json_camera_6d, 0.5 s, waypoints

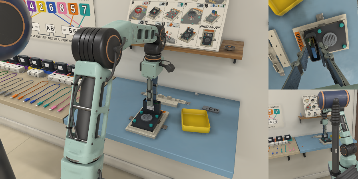R 75 42 933, 1 88 48, -43 44 -79, 30. Base. Camera 578, -1 -88 -48
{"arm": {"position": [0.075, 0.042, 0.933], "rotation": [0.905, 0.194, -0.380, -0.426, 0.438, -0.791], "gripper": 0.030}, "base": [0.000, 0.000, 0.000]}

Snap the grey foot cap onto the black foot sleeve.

{"arm": {"position": [0.075, 0.043, 0.933], "rotation": [0.905, 0.194, -0.380, -0.426, 0.438, -0.791], "gripper": 0.083}, "base": [0.000, 0.000, 0.000]}
